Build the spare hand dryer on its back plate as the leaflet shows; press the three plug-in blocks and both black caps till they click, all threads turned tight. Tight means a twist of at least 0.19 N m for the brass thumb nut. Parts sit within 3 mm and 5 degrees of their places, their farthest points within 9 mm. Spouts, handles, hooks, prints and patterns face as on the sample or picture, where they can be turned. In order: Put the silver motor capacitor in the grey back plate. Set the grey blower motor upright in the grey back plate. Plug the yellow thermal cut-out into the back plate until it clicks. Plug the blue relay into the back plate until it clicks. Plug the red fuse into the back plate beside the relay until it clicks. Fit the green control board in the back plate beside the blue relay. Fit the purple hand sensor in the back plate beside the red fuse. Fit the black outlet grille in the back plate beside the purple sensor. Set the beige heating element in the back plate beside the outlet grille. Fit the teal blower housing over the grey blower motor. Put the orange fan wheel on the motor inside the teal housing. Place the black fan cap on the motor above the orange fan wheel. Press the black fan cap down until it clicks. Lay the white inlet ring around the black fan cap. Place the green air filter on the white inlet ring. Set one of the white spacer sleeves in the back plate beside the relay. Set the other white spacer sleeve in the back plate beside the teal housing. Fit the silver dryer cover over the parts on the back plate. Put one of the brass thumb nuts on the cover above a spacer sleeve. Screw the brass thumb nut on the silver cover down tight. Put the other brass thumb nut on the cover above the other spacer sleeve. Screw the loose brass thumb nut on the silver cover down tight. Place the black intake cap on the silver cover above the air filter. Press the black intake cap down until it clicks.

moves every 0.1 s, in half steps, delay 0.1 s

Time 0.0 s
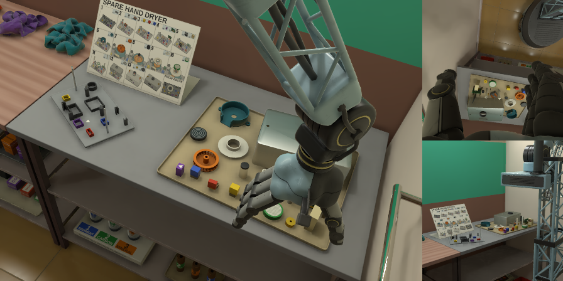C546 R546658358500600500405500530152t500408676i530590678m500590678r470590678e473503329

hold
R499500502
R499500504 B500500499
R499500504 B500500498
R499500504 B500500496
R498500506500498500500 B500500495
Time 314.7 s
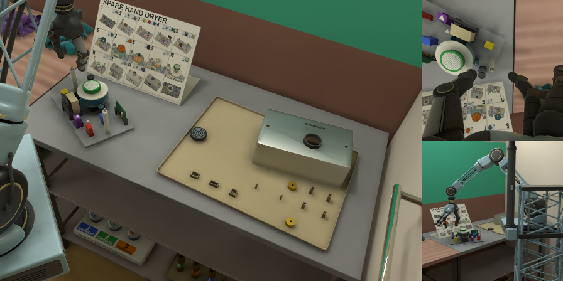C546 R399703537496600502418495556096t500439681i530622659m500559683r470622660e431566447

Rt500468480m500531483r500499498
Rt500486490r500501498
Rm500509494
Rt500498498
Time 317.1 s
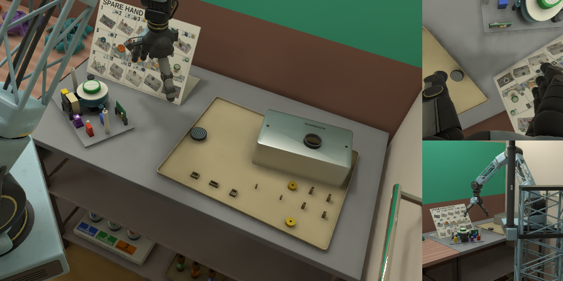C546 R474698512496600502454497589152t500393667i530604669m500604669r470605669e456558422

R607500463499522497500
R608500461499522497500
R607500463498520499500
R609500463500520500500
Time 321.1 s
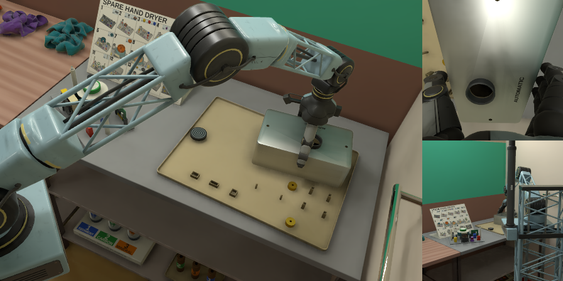C546 R591718473500600501530499595152t500393667i530604670m500604669r470604670e504601413

Rt500506504i500495504m500497503r500495504
Rt500507504i500496503m500496503r500495503
Rt500502501i500496503m500494504r500497502
Ri500499500m500494504r500498501
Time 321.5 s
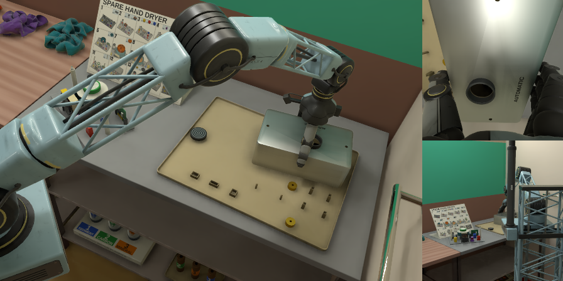C546 R591718473500600501530499595152t500398670i530600673m500600673r470600673e504601413

Rt500504502i500496502m500498501r500496502
Rt500516508i500491504m500493503r500490504
Rt500528511i500485506m500487505r500484506
Rt500532512i500483507m500484506r500482507
Ri500483507
hold
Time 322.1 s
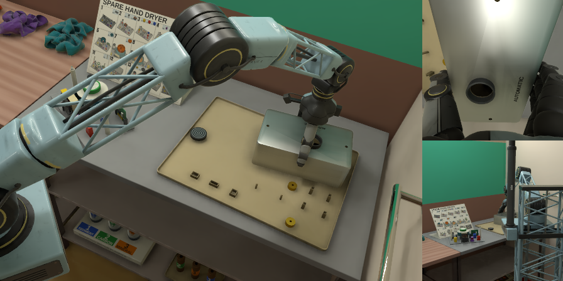C546 R591718473500600501530499595152t500401672i530597674m500597674r470597674e504601413

hold
R500484500
R500464500
R500440500
R498420499
R496396501500498500500
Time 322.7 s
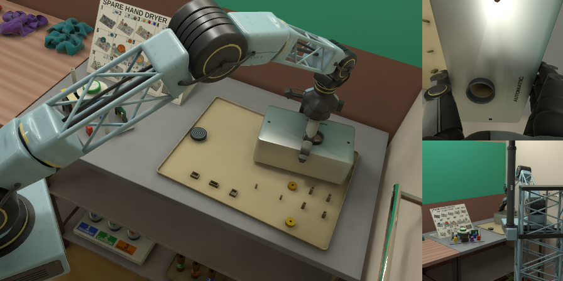C546 R590712473500600501530499595152t500401672i530597674m500597674r470597674e503598412

R490382503500494500500
R475376506500490500500
R459388508500484500500
R435422515500474500500
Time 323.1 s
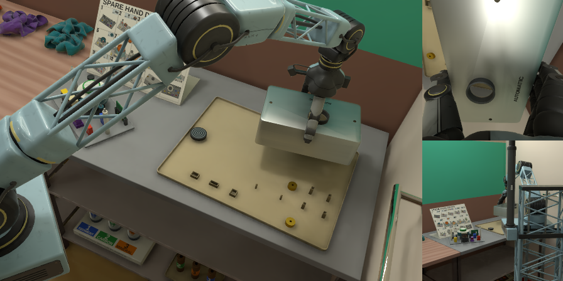C546 R587690474500600501525499597152t500401672i530597674m500597674r470597674e498588410

R417458518500466500500
R404484522497462501500
R404490522497462501500
R404492522499462502500
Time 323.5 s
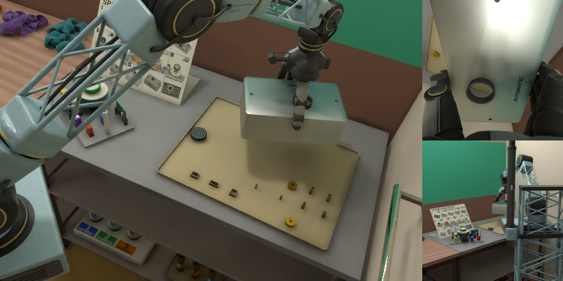C546 R571683478500600500501500600152t500401672i530597675m500597674r470597674e489575407

R405490521500462500500
R405490521500462500500
R404492522500462500500
R403492522499462502500
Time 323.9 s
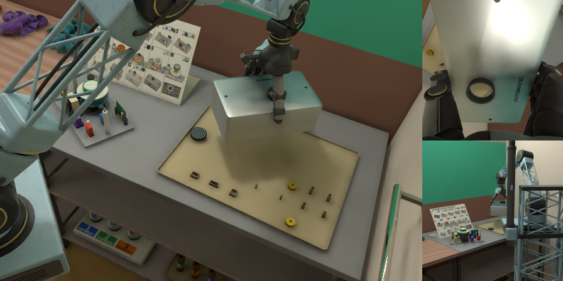C546 R551683482500600500474500596152t500401672i530597675m500597674r470597674e480566405

R405490521499462502500
R405490521499462502500
R405492521499464502500
R404492522500464500500
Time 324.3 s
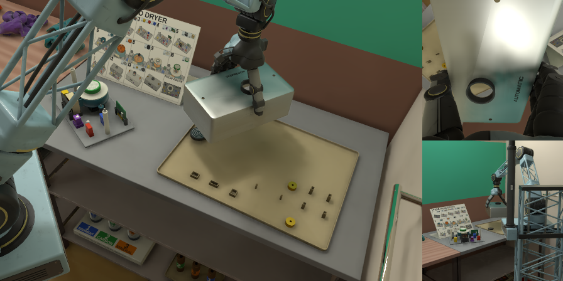C546 R532683487500600500448500585152t500401672i530597675m500597674r470597674e473560404

R405492521500462500500
R405490521499462502500
R405492521499462502500
R404492522500462500500
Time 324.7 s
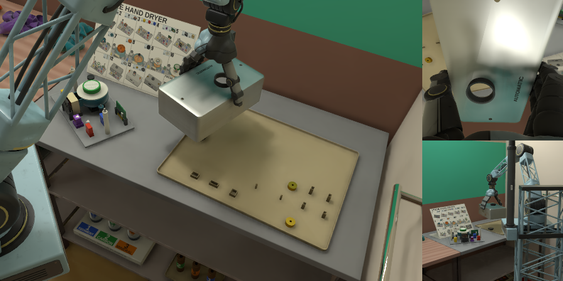C546 R512683491500600500427500568152t500401672i530597674m500597674r470597674e466555403

R403492522500462500500
R405492521499462502500
R407492521499462502500i500483506m500487505r500482507
R405492521499462502500
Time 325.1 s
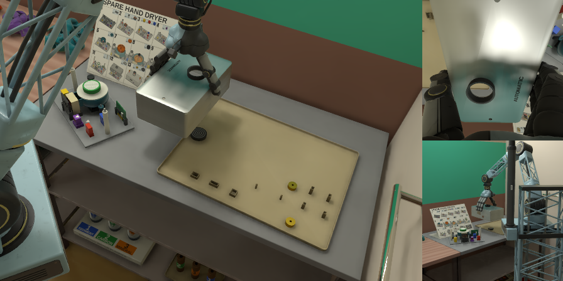C546 R493683495500600499411500546152t500401672i530597675m500597674r470597674e460552404

R403490520500462500500
R405490521500462500500
R404492522499462502500
R406492523499462502500
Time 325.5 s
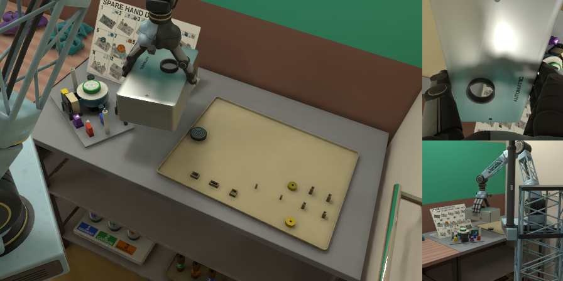C546 R473683500500600499402500519152t500401672i530596674m500597674r470597674e455549405

R405494521499462502500
R405492521501462503500
R405492521501462503500
R405492521500462500500e493504519
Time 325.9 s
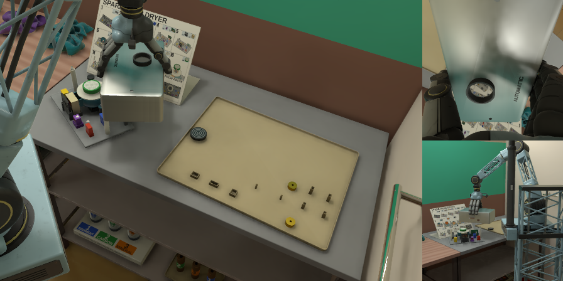C546 R454683504499600499400499492152t500401672i530596674m500597674r470597674e452549408

R405492521500462500500e492506523
R405492521499464502500
R405492521501464503500
R404494522501462503500
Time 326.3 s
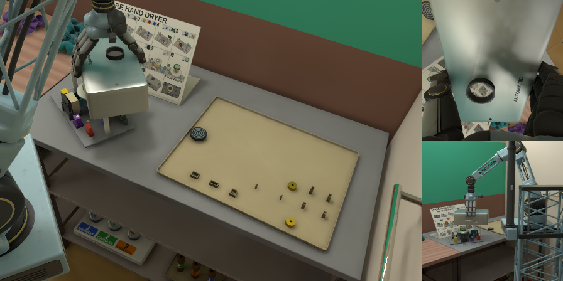C546 R434683508500600498406499465152t500401672i530596674m500597674r470597674e450550413

R410498520501464503500
R428510516499472502500
R452520510500482500500
R480516503500492500500
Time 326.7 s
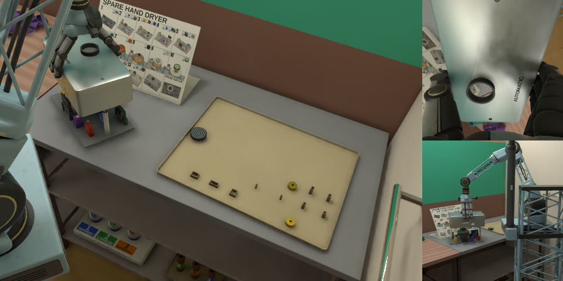C546 R418686512499600498417498444152t500401672i530596674m500597674r470597674e448553420

hold
R501492498502500501500
hold
hold
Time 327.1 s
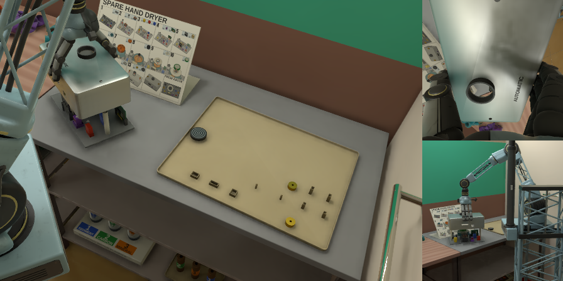C546 R416688512499600499418498443152t500401672i530596674m500597674r470597674e448554422

R501504498
R501518498
R501532498
R500536500
